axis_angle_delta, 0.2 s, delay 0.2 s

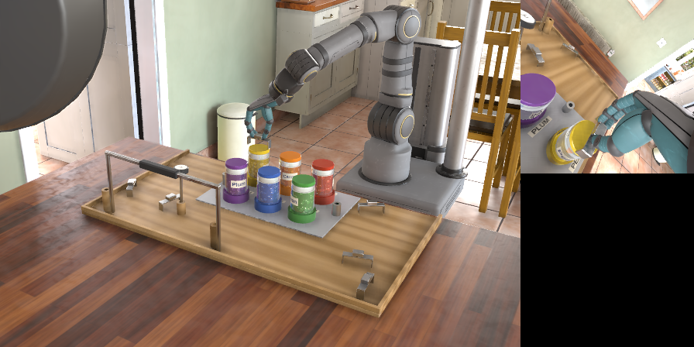R 342 -250 152, 0 0 -100, 0 -100 0, 18, tips 13 24 104, 20 55 105, 6 55 105. Base. Camera 1581 474 705, -78 -46 -42, -51 86 2

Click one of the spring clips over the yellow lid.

position: -0.1 0.1 -1.0; rotation: -0.20 -0.92 -0.32 1.7; gripper: 0.4; thumb: 0.1 1.5 -0.5; index: -0.1 -0.7 -0.2; middle: -0.1 -0.7 -0.3
base: 0.0 0.0 0.0
